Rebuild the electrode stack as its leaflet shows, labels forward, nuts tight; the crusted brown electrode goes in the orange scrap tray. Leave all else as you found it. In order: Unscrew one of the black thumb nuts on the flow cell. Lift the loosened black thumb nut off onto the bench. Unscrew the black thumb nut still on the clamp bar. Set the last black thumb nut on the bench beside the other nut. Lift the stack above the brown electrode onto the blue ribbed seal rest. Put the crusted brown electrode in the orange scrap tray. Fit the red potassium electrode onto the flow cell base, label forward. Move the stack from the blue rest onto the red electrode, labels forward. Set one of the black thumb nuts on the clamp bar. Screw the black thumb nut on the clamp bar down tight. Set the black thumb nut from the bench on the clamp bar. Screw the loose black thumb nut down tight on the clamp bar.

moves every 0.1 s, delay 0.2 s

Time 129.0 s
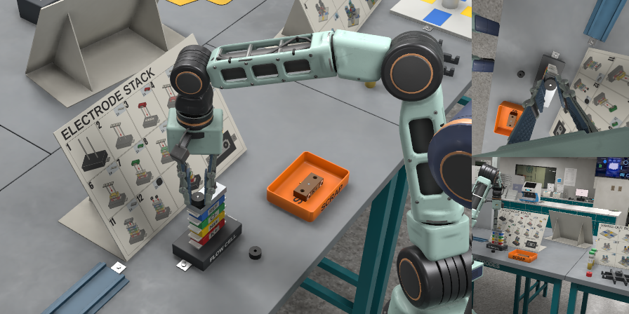C542 R486753511500600500401500514024e570667492

R501500501500555500500
R501500500501555499500e498498494
R502500500501555499500
R502500500500555500500
R502500500500555500500
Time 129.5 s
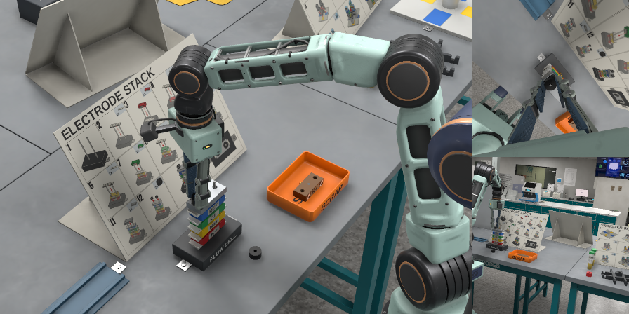C542 R485753511500600500472500596024e568665485

R502500500500555500500
R502500500500555499500
R502500499500556499500
R502500499500555499500
R502500499500554500500
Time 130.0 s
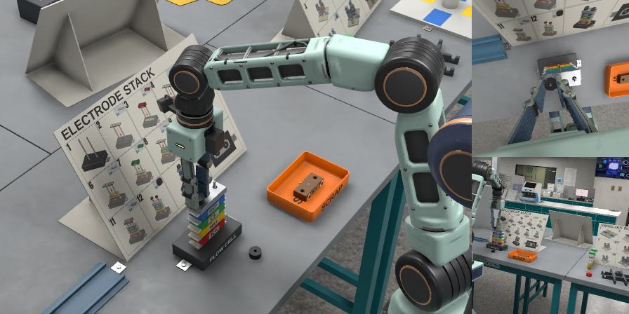C542 R486753511500600500570500572024e567664481

R502500499500555500500
R501500499500555500500
R501500499500555500500
R501500499500555500500
R501500499499555500500
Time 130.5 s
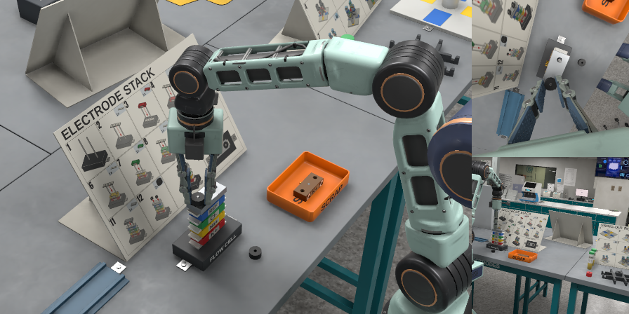C542 R486753511500600501599500487024e566663479

R501500499499554500500
R501500499500555500500e500501499
R500500499500556499500
R500500499500551500500
R500500500500531500500
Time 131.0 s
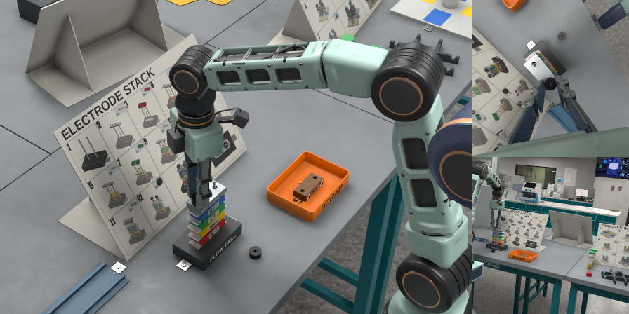C542 R486753511500600500538500408024e565663477

R500500500500511500500
hold
hold
R500500500500498500510
R500500500500493500500
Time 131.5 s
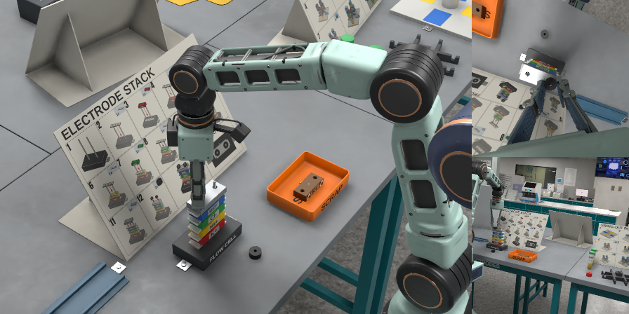C542 R486753511500600500500500400024e565663476

R500500500500474500500
R500500500500455500500
R500500500500448500500
R500500500500446500500
R500500500500446500500
